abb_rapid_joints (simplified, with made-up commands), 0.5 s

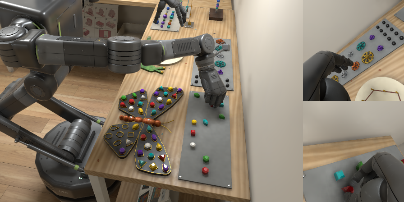R joints 100 -1 -110 48 -112 85 -74, 671 -63 803, 0 0 -100, 61 -79 0, 3, tips 15 34 125, 15 60 126, 6 43 74, -10 40 66, -21 39 59. L joints 85 60 -53 130 66 -98 60, 449 232 961, 0 0 -100, -100 0 0, 96, tips 15 12 123, 21 -106 124, 4 -106 125, -13 -107 122, -28 -104 102. Torso joints 192. Base. Camera 583 -776 1467, -15 71 -69, 98 20 0
T_ROB_R: MoveAbsJ [100.1,-1.4,-109.6,48.3,-112.1,85.0,-74.0], v10, fine, tool0;
T_ROB_R: g_MoveTo 2.9;
T_ROB_R: Set_thumb [14.7,33.8,125.2];
T_ROB_R: Set_index [15.4,60.2,126.1];
T_ROB_R: Set_middle [6.2,43.2,74.2];
T_ROB_R: Set_ring [-10.1,40.2,65.9];
T_ROB_R: Set_little [-21.3,39.0,59.4];
T_ROB_L: MoveAbsJ [84.7,59.5,-52.7,129.7,66.2,-97.8,60.4], v10, fine, tool0;
T_ROB_L: g_MoveTo 96.0;
T_ROB_L: Set_thumb [15.1,12.0,123.1];
T_ROB_L: Set_index [21.1,-105.7,124.2];
T_ROB_L: Set_middle [4.0,-106.2,125.3];
T_ROB_L: Set_ring [-12.5,-106.9,121.5];
T_ROB_L: Set_little [-28.1,-104.4,102.2];
Set_torso [191.5];
Set_base [0.0,0.0,0.0];

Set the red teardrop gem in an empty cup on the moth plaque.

T_ROB_R: MoveAbsJ [103.7,3.1,-108.7,58.2,-110.5,91.0,-67.2], v80, fine, tool0;
T_ROB_R: g_MoveTo 0.0;
T_ROB_R: Set_thumb [15.8,42.8,122.2];
T_ROB_R: Set_index [16.4,52.2,123.1];
T_ROB_R: Set_middle [6.2,43.4,69.2];
T_ROB_R: Set_ring [-10.0,40.2,60.8];
T_ROB_R: Set_little [-20.4,40.1,55.3];
T_ROB_L: MoveAbsJ [84.7,59.5,-52.7,129.8,66.2,-97.9,60.5], v10, fine, tool0;
Set_base [0.0,-0.1,0.0];
